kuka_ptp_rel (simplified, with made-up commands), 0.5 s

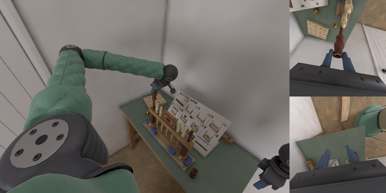R joints 93 43 -113 124 79 -71 -1, 601 -125 243, 0 0 -100, -99 12 0, 50. L joints 97 75 -105 126 62 -104 132, 610 515 371, 7 53 -84, -99 12 0, 30. Torso joints 824. Base. Camera 121 68 836, 53 59 -62, 74 -67 0

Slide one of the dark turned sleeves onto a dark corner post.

R: PTP_REL {A1 -0.15, A2 -0.03, A3 -0.08, A4 -0.08, A5 -0.17, A6 0.10, A7 0.01}
L: PTP_REL {A1 -4.08, A2 -1.39, A3 -4.00, A4 -1.63, A5 -4.41, A6 5.33, A7 3.19}
L: GRIP(1.4)
SET_torso({t1 2.0})
